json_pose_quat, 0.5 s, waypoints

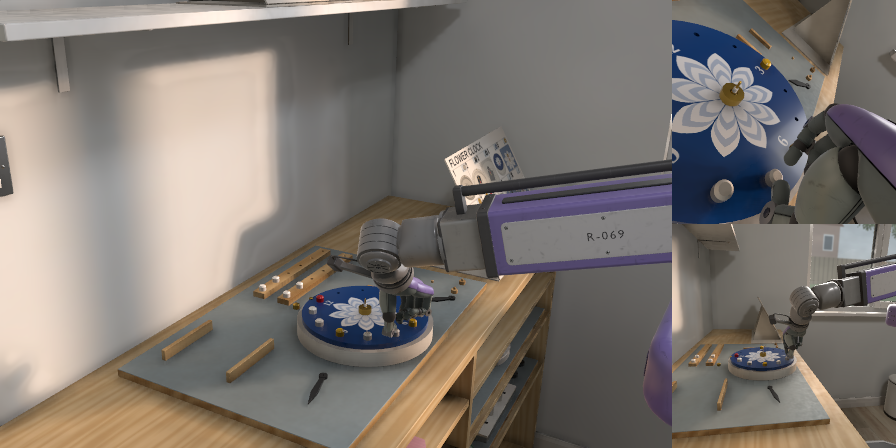R 562 11 68, 0 0 -100, 8 -100 0, 3, tips 18 32 104, 18 64 104, 7 35 81, -9 30 74, -18 32 66. Base. Camera 69 958 650, 52 -79 -34, -83 -55 1
{"arm": {"position": [0.562, 0.011, 0.068], "rotation": [0.002, 0.999, 0.040, -0.001], "gripper": 0.003, "thumb": [0.018, 0.032, 0.104], "index": [0.018, 0.064, 0.104], "middle": [0.007, 0.035, 0.081], "ring": [-0.009, 0.030, 0.074], "little": [-0.018, 0.032, 0.066]}, "base": [0.000, 0.000, 0.000]}

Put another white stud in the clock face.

{"arm": {"position": [0.625, -0.009, 0.100], "rotation": [0.003, 0.994, 0.107, -0.002], "gripper": 0.004, "index": [0.018, 0.064, 0.105], "middle": [0.007, 0.036, 0.086], "ring": [-0.009, 0.031, 0.077], "little": [-0.018, 0.033, 0.070]}}
